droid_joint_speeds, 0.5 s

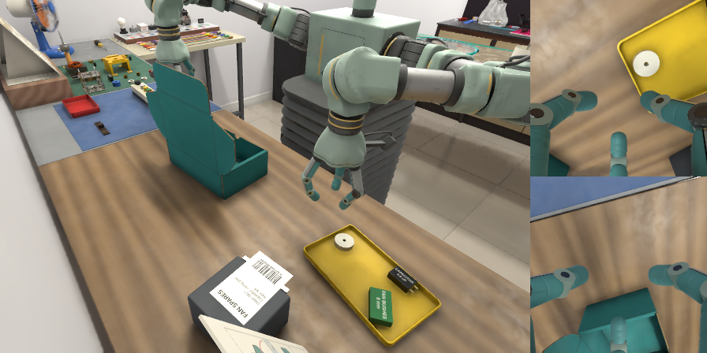R joints 118 43 -112 94 -103 105 56, 514 -260 151, 0 0 -100, -74 67 0, 65, tips 0 -40 143, 35 20 143, -35 21 143. L joints 108 58 -101 106 -116 112 97, 465 326 109, 0 0 -100, 6 100 0, 49, tips 0 33 147, 28 -16 147, -28 -16 147. Torso joints 243. Base. Camera 874 622 512, -50 -63 -60, -79 62 1

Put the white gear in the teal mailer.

[0.00, 0.00, 0.00, 0.00, 0.00, 0.00, 0.00, 0.54, 0.000, 0.000, 0.000, 0.000, 0.000, 0.000, 0.000, 0.000, 0.000, 0.02, 0.12, -0.05, -0.09, -0.03, 0.01, -0.26, 0.66, 0.000, 0.000, 0.000, 0.000, 0.000, 0.000, 0.000, 0.000, 0.000, 0.000, 0.000, 0.000, 0.000]
